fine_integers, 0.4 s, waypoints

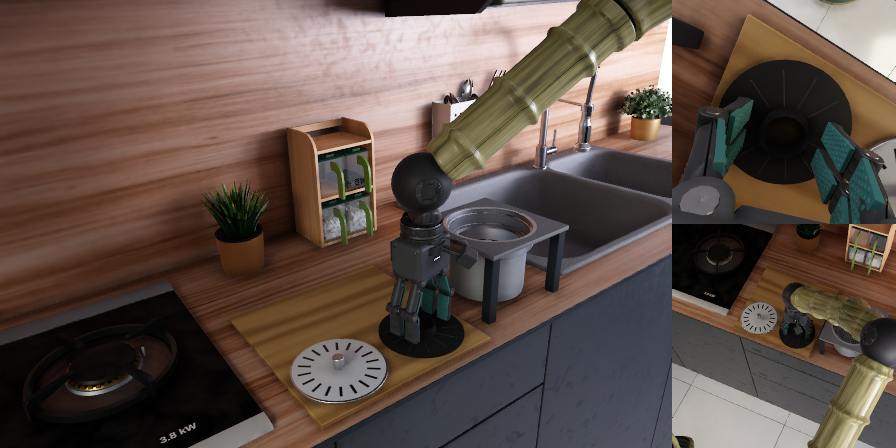R 763 -149 34, 0 0 -100, 5 100 0, 72. Camera 370 449 507, 63 -67 -39, -74 -67 -6
76295,-14939,3355,834,31386,-24,7180

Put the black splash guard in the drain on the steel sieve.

76311,-14908,2989,825,31369,-14,7178
